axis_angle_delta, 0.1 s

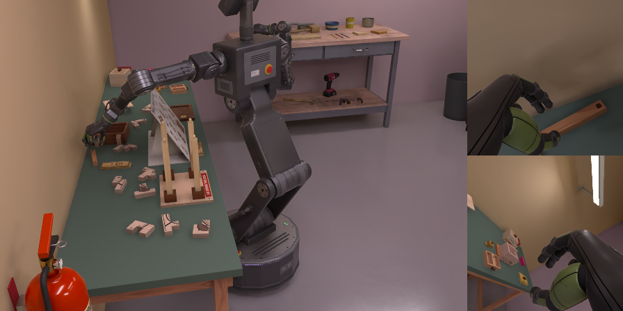R 408 -390 388, 68 -1 -73, 62 55 57, 36, tips 15 21 124, 24 72 125, 7 73 125, -10 40 66, -21 39 59. L 381 636 85, 16 6 -98, -37 -92 -12, 35, tips 15 -22 125, 24 -72 126, 6 -71 125, -10 -40 66, -21 -39 60. Base. Camera -1486 1396 952, 68 -58 -44, -66 -75 -3

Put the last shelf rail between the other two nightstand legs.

right position: 0.0 0.0 0.0; gripper: 3.6; thumb: 0.0 -0.1 0.0; index: 0.0 -0.1 0.0; middle: 0.0 0.0 0.0; ring: 0.0 0.0 -0.1; little: 0.0 0.0 0.0
left position: 0.0 0.1 -2.5; rotation: 0.96 0.00 0.27 0.3; gripper: 3.5; thumb: 0.0 0.0 0.0; middle: 0.0 0.0 0.0; little: 0.0 0.0 0.0
base: 0.0 0.0 0.0
